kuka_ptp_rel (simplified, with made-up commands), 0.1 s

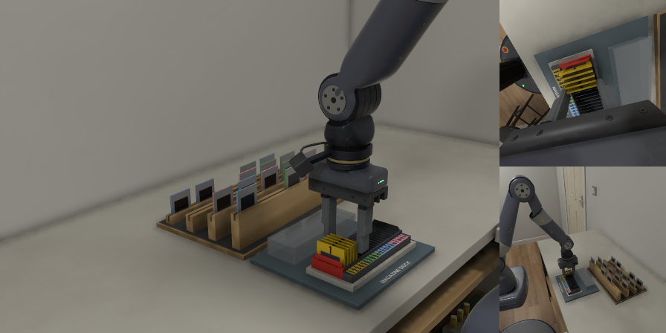R joints -7 38 107 0 35 -91, 424 47 61, 0 0 -100, 99 13 0, 50. Torso joints 540. Base. Camera -107 641 458, 75 -58 -33, -62 -78 -3

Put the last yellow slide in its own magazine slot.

PTP_REL {A1 -0.03, A2 0.05, A3 -0.05, A4 0.03, A5 0.04, A6 0.00}
GRIP(59.5)
